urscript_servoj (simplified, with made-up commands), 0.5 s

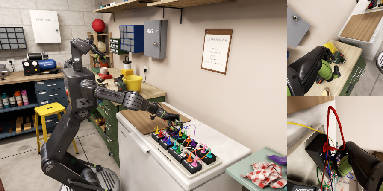R joints 93 66 -122 103 16 -71 50, 514 -500 69, 5 -79 -61, 100 2 5, 1, tips 17 34 107, 18 56 109, 6 44 65, -10 42 58, -22 41 52. L joints 115 93 -62 112 114 -101 0, 295 397 373, 0 2 -100, -87 49 1, 11, tips 18 -28 106, 17 -66 108, 6 -43 74, -10 -40 66, -21 -39 59. Torso joints 429. Base. Camera -190 -1291 686, 46 82 -34, 87 -49 0
right: servoj([1.6295, 1.1502, -2.1240, 1.8009, 0.2787, -1.2471, 0.8776])
right: rq_move(251)
right: set_thumb([0.017, 0.034, 0.107])
right: set_index([0.018, 0.056, 0.109])
right: set_middle([0.006, 0.044, 0.065])
right: set_ring([-0.010, 0.042, 0.058])
right: set_little([-0.022, 0.041, 0.052])
left: servoj([2.0082, 1.6213, -1.0899, 1.9573, 1.9837, -1.7713, -0.0050])
left: rq_move(225)
left: set_thumb([0.018, -0.028, 0.106])
left: set_index([0.017, -0.066, 0.108])
left: set_middle([0.006, -0.043, 0.074])
left: set_ring([-0.010, -0.040, 0.066])
left: set_little([-0.021, -0.039, 0.059])
set_torso([0.429])
set_base([0.000, 0.000, 0.0000])

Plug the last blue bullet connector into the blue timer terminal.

right: servoj([1.6300, 1.1652, -2.1243, 1.8184, 0.2714, -1.2526, 0.8764])
right: rq_move(254)
right: set_thumb([0.017, 0.038, 0.105])
right: set_index([0.019, 0.051, 0.106])
right: set_middle([0.006, 0.044, 0.066])
right: set_ring([-0.011, 0.042, 0.057])
right: set_little([-0.022, 0.042, 0.052])
left: rq_move(224)
left: set_thumb([0.017, -0.028, 0.106])
left: set_middle([0.006, -0.043, 0.075])
left: set_little([-0.022, -0.039, 0.059])
set_base([0.000, 0.000, 0.0003])
